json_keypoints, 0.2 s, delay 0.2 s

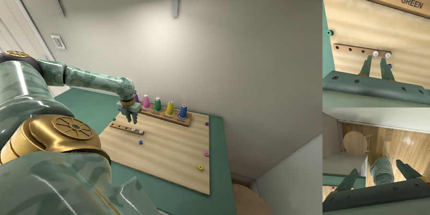R 388 -326 220, -1 0 -100, -65 -76 1, 110. L 310 491 100, 0 0 -100, 44 -90 0, 26. Base. Head 48 39. Camera 138 63 546, 52 58 -63, 74 -67 0
{"right": {"points": [388.2, -325.9, 339.8, 429.7, -276.7, 219.5, 345.5, -375.8, 220.2]}, "left": {"points": [310.5, 491.0, 219.9, 320.5, 470.8, 99.8, 300.4, 512.1, 100.0]}, "base": [0.0, 0.0, 0.000], "head": [0.839, 0.683]}

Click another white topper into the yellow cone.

{"right": {"points": [388.7, -325.8, 339.7, 430.1, -276.7, 219.4, 346.0, -375.8, 220.1]}, "left": {"points": [305.1, 490.5, 189.9, 314.8, 470.0, 69.8, 294.7, 511.3, 70.0]}, "head": [0.837, 0.684]}
